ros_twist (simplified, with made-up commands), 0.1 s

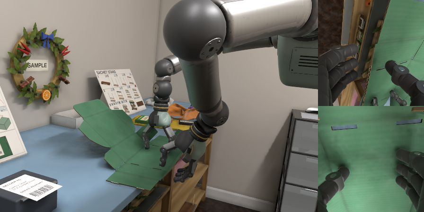R 526 -36 22, -4 10 -99, -99 -11 3, 71, tips 0 -42 145, 23 44 146, 0 46 147, -23 46 147. L 381 186 45, 50 -13 -86, 86 19 47, 40, tips 0 31 145, 23 -27 147, 0 -27 147, -23 -27 147. Base. Camera 115 974 391, 38 -91 -18, -91 -40 8

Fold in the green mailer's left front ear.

right_twist: {linear: {x: -0.002, y: 0.003, z: 0.002}, angular: {x: 0.00, y: 0.00, z: 0.00}}
right_gripper: {position: 0.081}
right_thumb: {thumb_x: 0.000, thumb_y: -0.010, thumb_z: -0.001}
right_index: {index_x: 0.000, index_y: 0.015, index_z: -0.005}
right_middle: {middle_x: 0.000, middle_y: 0.000, middle_z: 0.000}
right_ring: {ring_x: 0.000, ring_y: 0.000, ring_z: 0.000}
left_twist: {linear: {x: -0.003, y: 0.004, z: 0.000}, angular: {x: 0.00, y: 0.00, z: 0.00}}
left_gripper: {position: 0.040}
left_thumb: {thumb_x: 0.000, thumb_y: 0.000, thumb_z: 0.000}
left_index: {index_x: 0.000, index_y: 0.000, index_z: 0.000}
left_middle: {middle_x: 0.000, middle_y: 0.000, middle_z: 0.000}
left_ring: {ring_x: 0.000, ring_y: 0.000, ring_z: 0.000}
cmd_vel: {linear: {x: 0.000, y: 0.000}, angular: {z: 0.00}}
